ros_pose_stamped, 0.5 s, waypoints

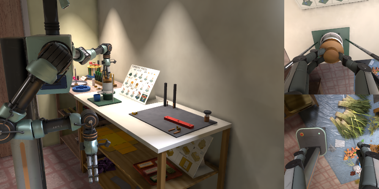R 185 -260 825, 0 -6 -100, 1 -100 6, 126, tips 0 -75 146, 12 74 147, -12 74 147. L 384 775 1032, 0 0 -100, 18 -98 0, 31, tips 0 25 145, 12 -24 146, -12 -23 147. Base. Camera 151 -1210 1426, 25 93 -27, 97 -26 1
right_pose: {position: {x: 0.1850, y: -0.2605, z: 0.8250}, orientation: {x: 1.000, y: 0.005, z: 0.001, w: 0.031}}
right_gripper: {position: 0.1261}
right_thumb: {thumb_x: 0.0000, thumb_y: -0.0749, thumb_z: 0.1456}
right_index: {index_x: 0.0115, index_y: 0.0737, index_z: 0.1467}
right_middle: {middle_x: -0.0115, middle_y: 0.0737, middle_z: 0.1467}
left_pose: {position: {x: 0.3844, y: 0.7750, z: 1.0316}, orientation: {x: 0.996, y: 0.092, z: -0.001, w: 0.000}}
left_gripper: {position: 0.0311}
left_thumb: {thumb_x: 0.0000, thumb_y: 0.0247, thumb_z: 0.1451}
left_index: {index_x: 0.0115, index_y: -0.0235, index_z: 0.1463}
left_middle: {middle_x: -0.0115, middle_y: -0.0235, middle_z: 0.1465}
base: {forward: 0.0000, left: 0.0000, turn_left: 0.000}

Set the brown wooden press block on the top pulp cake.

right_index: {index_x: 0.0115, index_y: 0.0736, index_z: 0.1468}
right_middle: {middle_x: -0.0115, middle_y: 0.0736, middle_z: 0.1468}
left_pose: {position: {x: 0.3854, y: 0.7746, z: 1.0180}, orientation: {x: 0.996, y: 0.092, z: -0.009, w: -0.002}}
left_gripper: {position: 0.0163}
left_thumb: {thumb_x: 0.0000, thumb_y: 0.0140, thumb_z: 0.1418}
left_index: {index_x: 0.0115, index_y: -0.0155, index_z: 0.1439}
left_middle: {middle_x: -0.0115, middle_y: -0.0148, middle_z: 0.1444}
base: {forward: 0.0000, left: -0.0001, turn_left: 0.000}
